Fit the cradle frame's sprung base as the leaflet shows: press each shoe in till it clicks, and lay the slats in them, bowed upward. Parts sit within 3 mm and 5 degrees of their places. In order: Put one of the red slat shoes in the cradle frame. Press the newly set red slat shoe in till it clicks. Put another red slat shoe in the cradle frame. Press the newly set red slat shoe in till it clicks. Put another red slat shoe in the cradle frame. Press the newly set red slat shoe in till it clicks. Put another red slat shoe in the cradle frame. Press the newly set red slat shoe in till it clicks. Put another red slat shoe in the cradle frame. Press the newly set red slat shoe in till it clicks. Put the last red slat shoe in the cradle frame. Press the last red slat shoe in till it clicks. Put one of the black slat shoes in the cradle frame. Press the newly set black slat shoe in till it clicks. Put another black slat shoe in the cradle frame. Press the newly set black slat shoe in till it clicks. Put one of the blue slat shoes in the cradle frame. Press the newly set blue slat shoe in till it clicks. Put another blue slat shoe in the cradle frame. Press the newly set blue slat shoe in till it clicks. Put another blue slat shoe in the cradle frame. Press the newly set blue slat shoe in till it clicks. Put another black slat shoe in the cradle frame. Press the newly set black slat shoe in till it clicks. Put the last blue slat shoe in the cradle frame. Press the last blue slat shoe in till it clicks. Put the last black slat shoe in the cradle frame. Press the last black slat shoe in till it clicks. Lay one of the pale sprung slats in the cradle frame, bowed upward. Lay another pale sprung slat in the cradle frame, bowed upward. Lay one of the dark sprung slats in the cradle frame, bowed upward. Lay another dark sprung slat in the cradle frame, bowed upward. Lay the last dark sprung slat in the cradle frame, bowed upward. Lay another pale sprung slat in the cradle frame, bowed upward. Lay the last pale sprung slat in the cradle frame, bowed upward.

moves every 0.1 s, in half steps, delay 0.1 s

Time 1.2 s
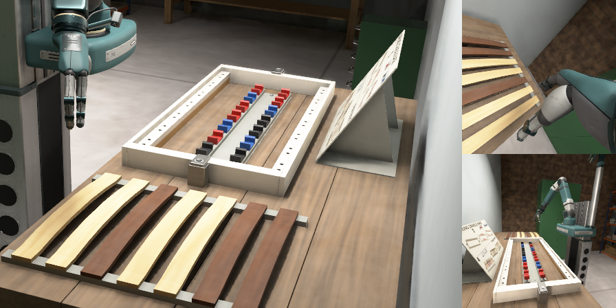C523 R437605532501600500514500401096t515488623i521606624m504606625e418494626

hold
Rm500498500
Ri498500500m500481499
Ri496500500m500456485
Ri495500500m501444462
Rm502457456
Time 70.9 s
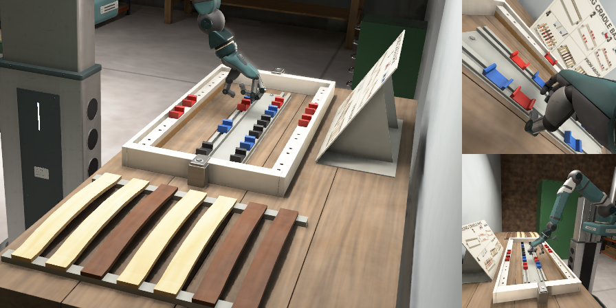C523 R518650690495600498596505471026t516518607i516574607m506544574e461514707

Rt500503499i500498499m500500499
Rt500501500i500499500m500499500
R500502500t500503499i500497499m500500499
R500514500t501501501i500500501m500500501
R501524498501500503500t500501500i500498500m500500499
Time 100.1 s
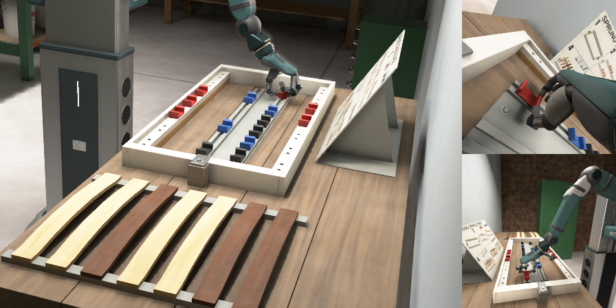C523 R550656723503599489595493469013t517526607i517565608m506544574e482528751

Rt500501499i500498499m500500499
Rt500504498i501495497m500500497
R500498500t500507498i501494497
R500484500m500500497
R500466500t501507498i501493498m500500497
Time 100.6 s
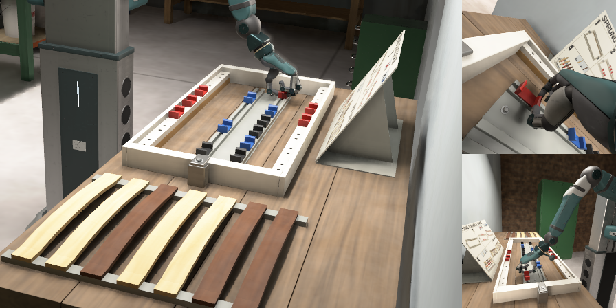C523 R550656723503599489595493469012t517527606i518564607m506544571e482527751

R510446498m500500497
R528436493i501492497m500500497
R561448484499498502500m500500497
R587472479501496503500
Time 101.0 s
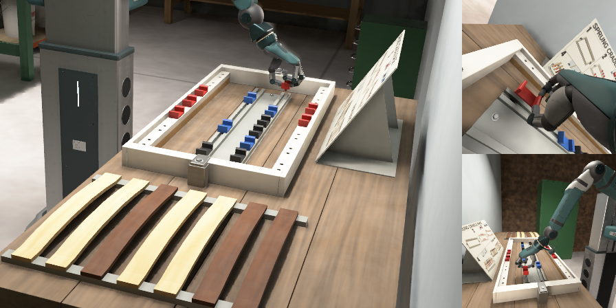C523 R554645722504599489595493469011t517528607i518564608m506544568e479522752

R598488476500496504500m500500497
R593492476500496504500
R573494481
R550496488500498500500m500501498
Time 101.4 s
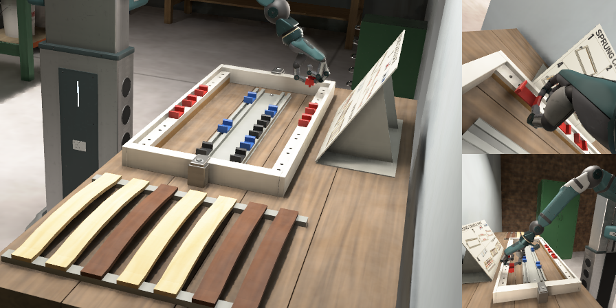C523 R573642717500599490596497472011t518528607i518564608m506544565e484532752

R524498496
R509498500
hold
hold
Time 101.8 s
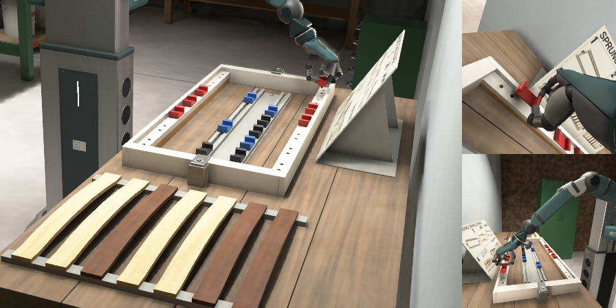C523 R578642716501599490596497473012t518528607i518564608m506545563e485535752

hold
B495500500
B485500500
B473500500
